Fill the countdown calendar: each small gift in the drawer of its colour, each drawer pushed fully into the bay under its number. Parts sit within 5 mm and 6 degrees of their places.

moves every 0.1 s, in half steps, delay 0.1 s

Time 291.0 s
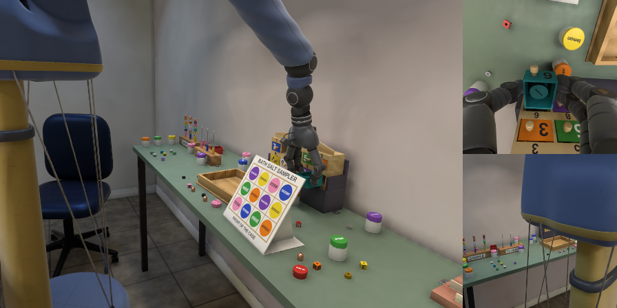C515 R562580486520597512452499588048t500464677i515535678m485535678e478433415

hold
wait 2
R500496500
R503498500497500500500
R507498501
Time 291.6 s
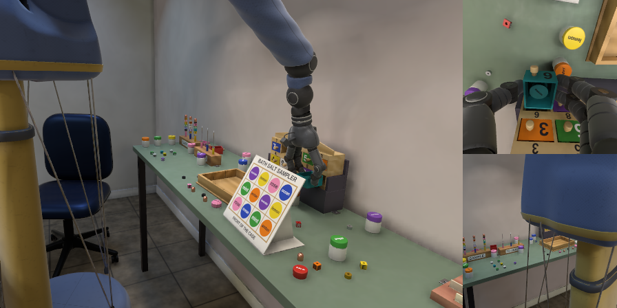C515 R563580486520597511452500588048t500464677i515535678m485535678e479433416

R507498504
R506496505
R506496505
R506496505
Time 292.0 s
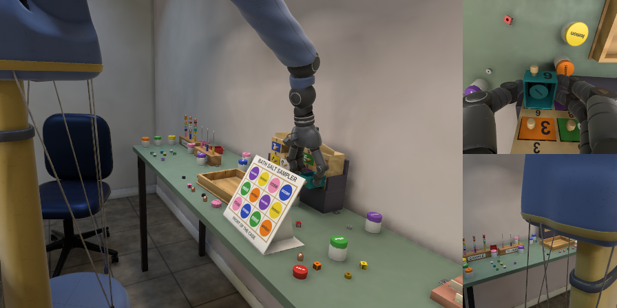C515 R565581487520597511452500588048t500464677i515535678m485535678e480434418

R506496505
R506496505
R506496505
R505496504
